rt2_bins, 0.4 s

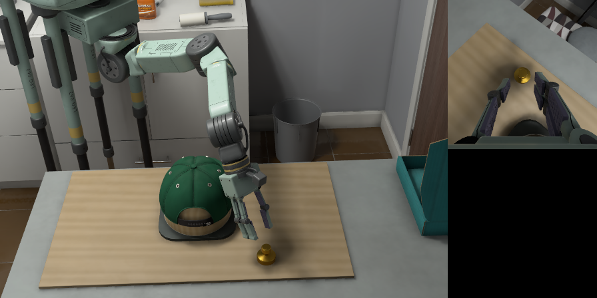R 955 -224 893, 47 -10 -88, -15 -99 3, 46. Base. Camera 1599 -1024 1898, -54 59 -60, 75 66 -4

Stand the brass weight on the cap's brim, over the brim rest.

0 134 125 121 133 126 129 157 128 128 128
